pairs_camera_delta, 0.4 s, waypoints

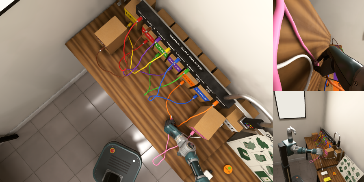R 220 190 1311, 18 -63 75, -97 -25 2, 4, tips 14 32 125, 16 58 126, 6 44 68, -10 41 59, -21 40 54. Base. Camera 1338, 1 -9 -100

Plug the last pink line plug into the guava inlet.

position x=-17 y=+47 z=-18 rotation rx=+0.0 ry=+0.1 rz=+2.3 grip=-4 thumb thumb_x=+2 thumb_y=+20 thumb_z=-6 index index_x=+3 index_y=-19 index_z=-7 middle middle_x=+0 middle_y=+0 middle_z=-4 ring ring_x=+0 ring_y=+1 ring_z=-2 little little_x=+0 little_y=+1 little_z=-3 | base forward=+0 left=+0 turn_left=+0.0
